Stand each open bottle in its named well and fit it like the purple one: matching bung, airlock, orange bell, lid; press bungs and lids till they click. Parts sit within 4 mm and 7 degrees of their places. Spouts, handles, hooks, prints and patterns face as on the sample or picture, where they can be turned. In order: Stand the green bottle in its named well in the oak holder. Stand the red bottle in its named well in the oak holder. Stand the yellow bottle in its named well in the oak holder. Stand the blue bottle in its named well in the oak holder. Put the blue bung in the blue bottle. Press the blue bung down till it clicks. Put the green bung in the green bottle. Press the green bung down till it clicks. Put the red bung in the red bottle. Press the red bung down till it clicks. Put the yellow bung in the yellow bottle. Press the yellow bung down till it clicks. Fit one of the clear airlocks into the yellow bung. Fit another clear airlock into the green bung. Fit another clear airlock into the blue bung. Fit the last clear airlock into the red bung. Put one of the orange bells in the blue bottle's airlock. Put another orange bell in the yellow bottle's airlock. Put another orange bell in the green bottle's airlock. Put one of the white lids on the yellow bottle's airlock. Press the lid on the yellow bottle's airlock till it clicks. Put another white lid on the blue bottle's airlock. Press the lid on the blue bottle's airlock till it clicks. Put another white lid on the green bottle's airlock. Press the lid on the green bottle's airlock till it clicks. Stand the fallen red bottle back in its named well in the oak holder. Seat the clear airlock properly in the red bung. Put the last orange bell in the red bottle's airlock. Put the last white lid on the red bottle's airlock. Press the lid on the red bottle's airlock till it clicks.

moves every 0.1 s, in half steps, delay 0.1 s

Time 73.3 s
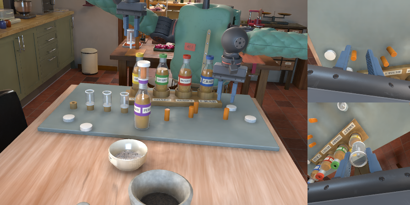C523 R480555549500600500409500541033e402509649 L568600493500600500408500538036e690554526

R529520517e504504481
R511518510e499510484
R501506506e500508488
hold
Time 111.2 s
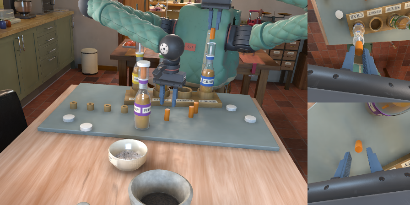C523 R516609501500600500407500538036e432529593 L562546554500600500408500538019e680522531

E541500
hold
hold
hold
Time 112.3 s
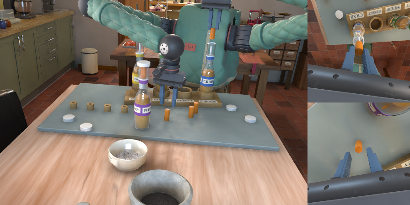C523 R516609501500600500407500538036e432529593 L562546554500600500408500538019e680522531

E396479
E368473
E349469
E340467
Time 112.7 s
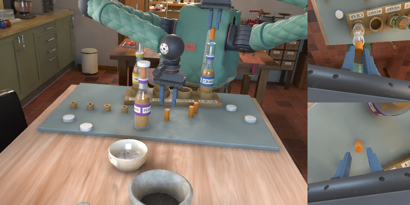C523 R516609501500600500407500538036e432529593 L562546554500600500408500538019e680522531

E340467
E349470
E370474
E400480
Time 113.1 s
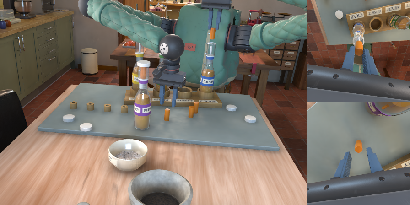C523 R516609501500600500407500538036e432529593 L562546554500600500408500538019e680522531

E435487
hold
hold
hold
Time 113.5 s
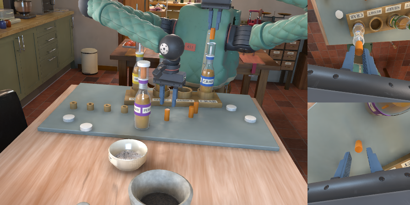C523 R516609501500600500407500538036e432529593 L562546554500600500408500538019e680522531

hold
hold
hold
L500510504
L500524504
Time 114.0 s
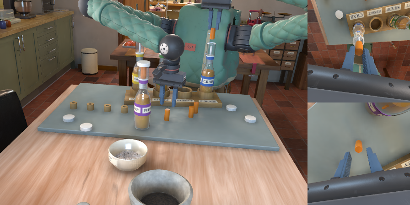C523 R516609501500600500407500538036e432529593 L562546554500600500408500538019e680522531

R499498503 L500532504
L499532503
L498530504
L498528504e500518493
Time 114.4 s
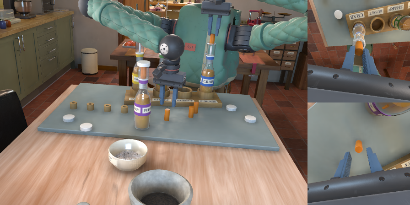C523 R516609501500600500407500538036e432529593 L562553554500600500408500538019e681525530

L498526504e501514494
L500522504
L500514504
L499508503500498500513
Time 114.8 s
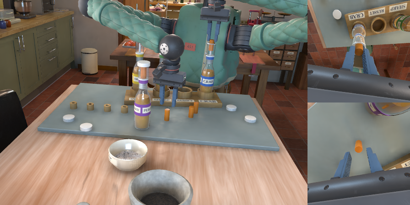C523 R516609501500600500407500538036e432529593 L562558554500600500408500538019e682527529

hold
hold
hold
L498494504
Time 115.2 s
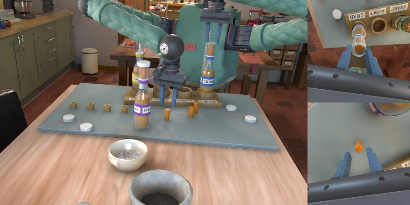C523 R516609501500600500407500538036e432529593 L562559554500600500407500537032e682528529

L499478498
L502462487
L507464465
L513482445500500500504
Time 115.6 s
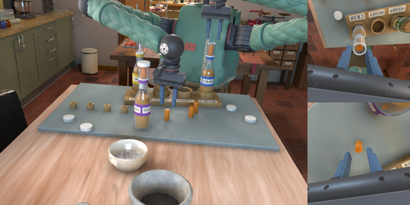C523 R516609501500600500407500538036e432529593 L562555552500600500407500537032e682527529

L516514424e522536498
L517540414e524544497
L516560419e523550495
L513568430e517552494
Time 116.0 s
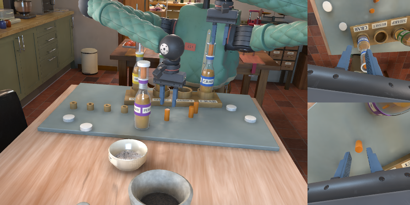C523 R516609501500600500407500538036e432529592 L566559536500600501407500537032e687532530

L510568449e515550493
L508560467e508540495
L504548483
L500534493
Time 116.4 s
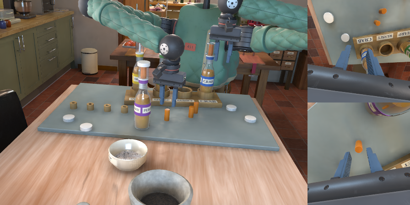C523 R516609501500600500407500538036e431529593 L568573525500600501407500537036e691540529

L498516501
L498506504
hold
hold
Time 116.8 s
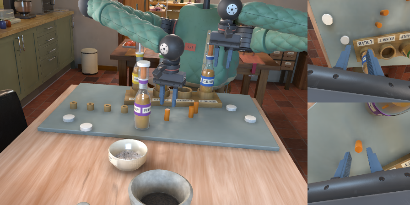C523 R516609501500600500407500538036e431529593 L568577525500600500407500537036e692543529

R499516503 L499496503
R499534503
R499532503
R498516501
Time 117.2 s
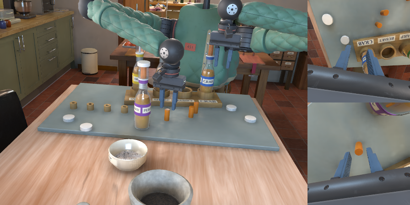C523 R516614501500600500407500538036e431531592 L568577524500600500407500537036e692543529

R499504503
hold
hold
R498496504500500500478
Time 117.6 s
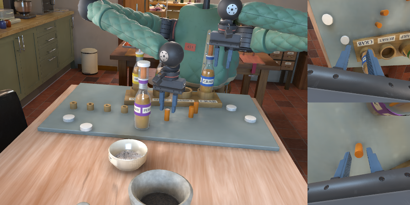C523 R516615501500600500407500538036e431533592 L568577524500600500407500537036e692543529

hold
hold
hold
R499492503
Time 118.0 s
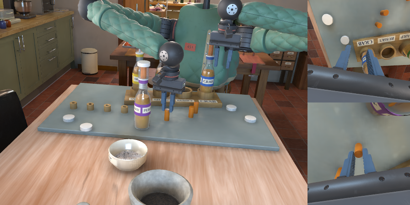C523 R516615501500600500407500538018e431533592 L568577524500600500407500537036e692543529

R498470504
R495444510e501480506
R487420525e493468519
R479406539e482462532
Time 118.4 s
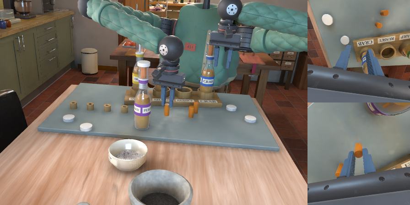C523 R516608502500600500407500538018e431530593 L568577524500600500407500537036e692543529

R472398550e474464542
R468398555e472464546 L495494503
R468404555e474468545 L487484501
R467404556e473468547 L475478497
